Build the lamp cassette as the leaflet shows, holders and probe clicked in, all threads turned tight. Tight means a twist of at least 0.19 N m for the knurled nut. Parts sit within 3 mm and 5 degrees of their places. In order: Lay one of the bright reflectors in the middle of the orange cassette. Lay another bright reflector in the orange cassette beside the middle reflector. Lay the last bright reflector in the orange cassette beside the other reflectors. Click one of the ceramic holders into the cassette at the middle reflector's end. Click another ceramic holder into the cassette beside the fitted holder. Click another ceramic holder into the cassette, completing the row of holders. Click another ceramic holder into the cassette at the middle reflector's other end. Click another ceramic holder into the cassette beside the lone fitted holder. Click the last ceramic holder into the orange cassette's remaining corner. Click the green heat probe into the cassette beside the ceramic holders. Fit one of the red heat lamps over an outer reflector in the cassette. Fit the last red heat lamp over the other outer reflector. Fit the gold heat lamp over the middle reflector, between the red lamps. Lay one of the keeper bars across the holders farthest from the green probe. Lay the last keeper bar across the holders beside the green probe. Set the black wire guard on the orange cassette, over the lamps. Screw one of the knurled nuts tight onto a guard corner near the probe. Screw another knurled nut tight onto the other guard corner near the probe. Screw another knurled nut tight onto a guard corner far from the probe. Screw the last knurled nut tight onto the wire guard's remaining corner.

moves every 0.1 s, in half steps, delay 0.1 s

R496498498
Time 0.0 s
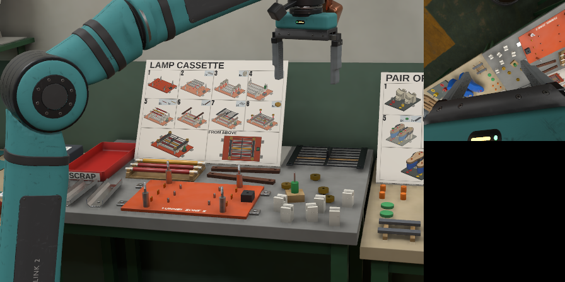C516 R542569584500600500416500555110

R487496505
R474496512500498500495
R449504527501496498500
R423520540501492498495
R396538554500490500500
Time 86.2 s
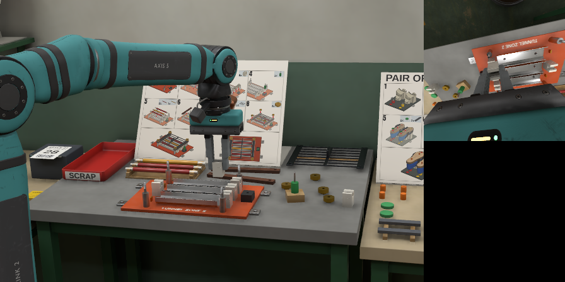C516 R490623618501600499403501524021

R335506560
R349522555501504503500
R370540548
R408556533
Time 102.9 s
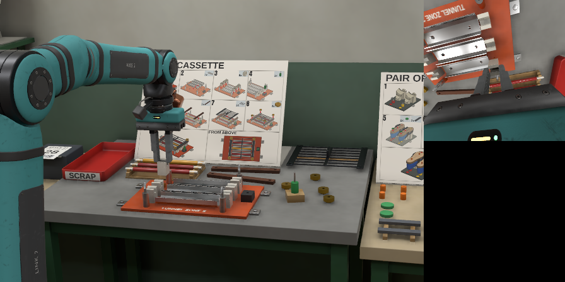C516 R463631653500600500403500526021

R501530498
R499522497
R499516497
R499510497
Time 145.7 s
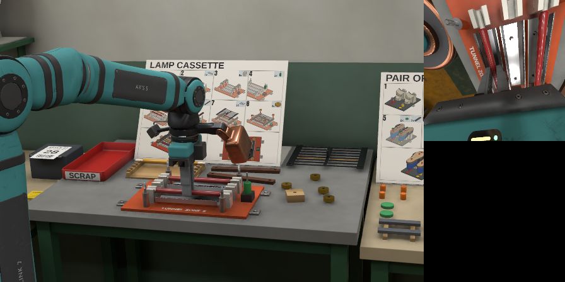C516 R479641625500600500526500596011

hold
R499498497500500500509
hold
hold
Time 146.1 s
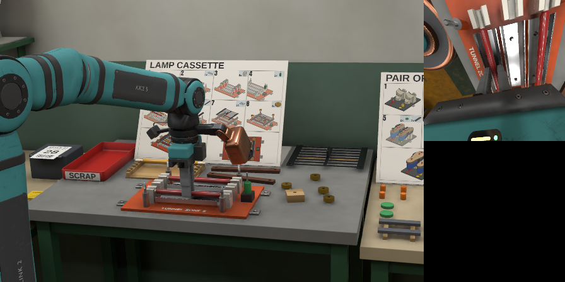C516 R479642625500600500526500596020

hold
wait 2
R498476499
R498454504
R493426523
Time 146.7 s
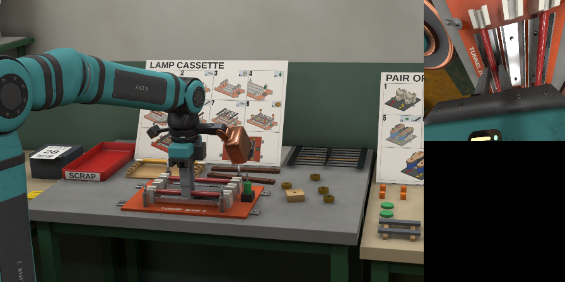C516 R479639625500600500526500596020

R487416549
R479428594
R470448630
R464472656
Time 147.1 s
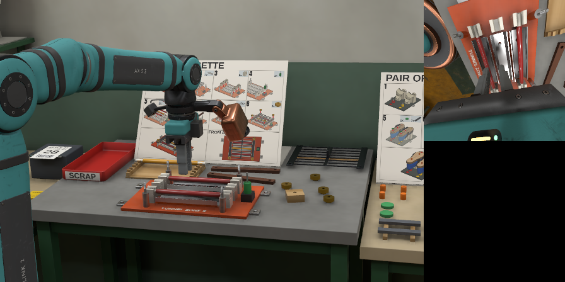C516 R476628636501600500526500596020

R461488668502500501503
R459496671
R459498671
R461502672
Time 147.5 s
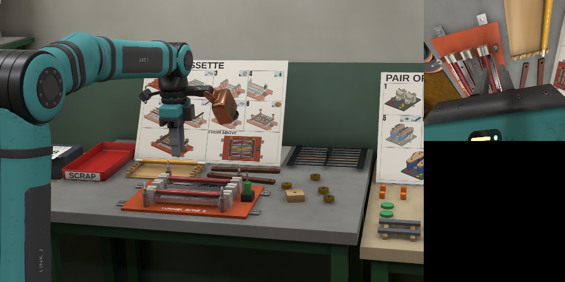C516 R470626663501600500526500596023

R460508670
R464524656
R469542632
R479554590
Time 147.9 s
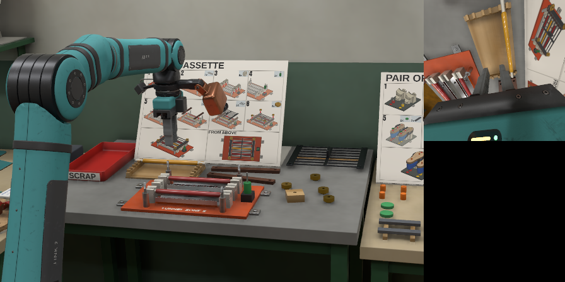C516 R465628686501600500526500596023

R488556552
R494538522
R499522506
R500506500
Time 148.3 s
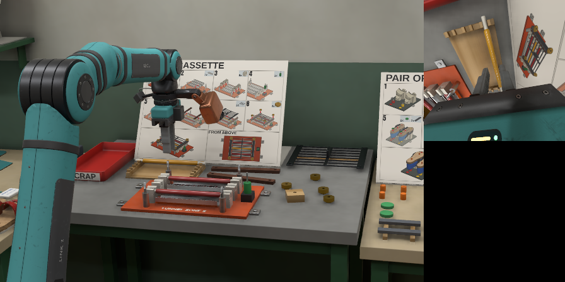C516 R463637695500600500526500596023

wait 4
R502496496
hold
hold
R502496496
hold
hold
hold
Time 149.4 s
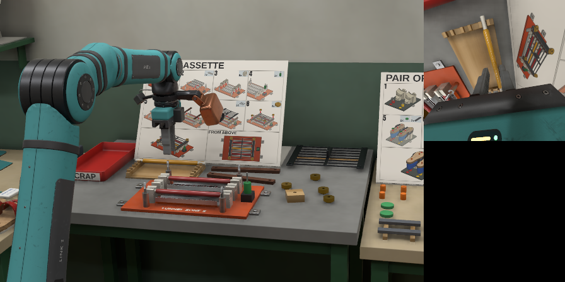C516 R463637695500600500526500596023

hold
R501510498
R503524499
R503536499
R501538498
R501532498
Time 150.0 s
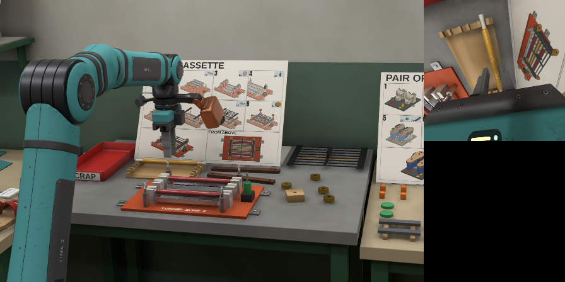C516 R464641695500600500526500596023

R499522497
R502512496
hold
hold
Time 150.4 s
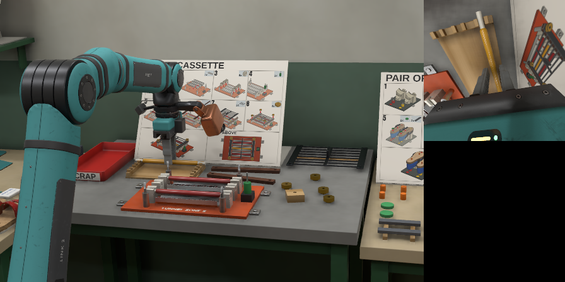C516 R463645695500600500526500596023

hold
R499498497500500500485
hold
hold
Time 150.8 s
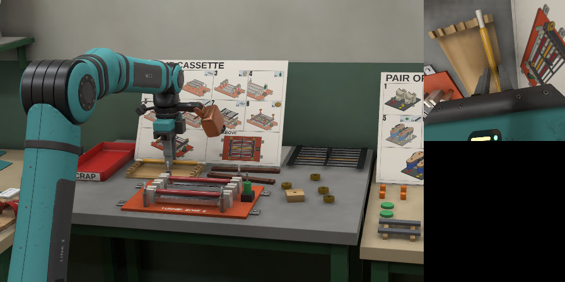C516 R464645695500600500526500596012

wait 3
R501474498
R501450494
R508420475
R516404450
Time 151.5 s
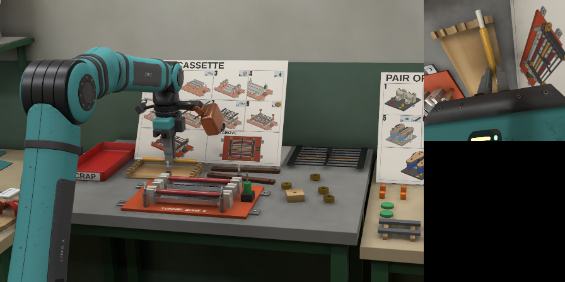C516 R463642695500600500526500596011

R529412408
R540436373
R547464345
R551482331
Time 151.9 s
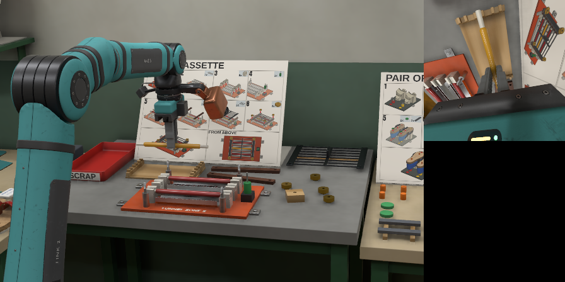C516 R468629681500600500526499596011

R554492326
R554498326
R551504336
R544512350
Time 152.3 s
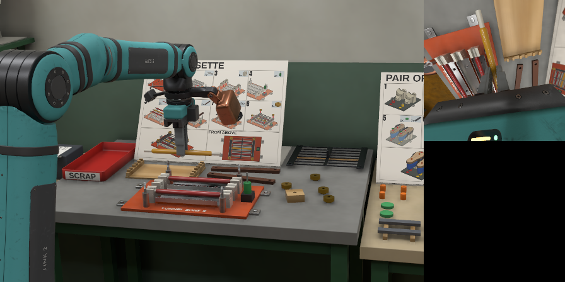C516 R475628658500600501526499596011

R533524387
R523532425
R512528461
hold
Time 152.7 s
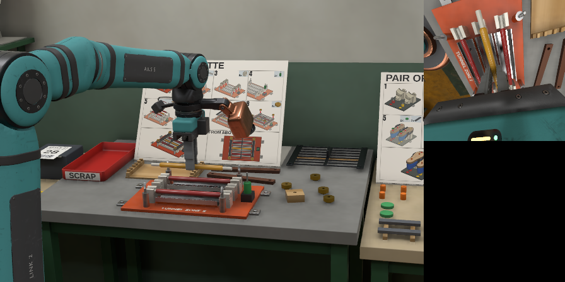C516 R481631638500600501526499596011

hold
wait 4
R498498499
hold
hold
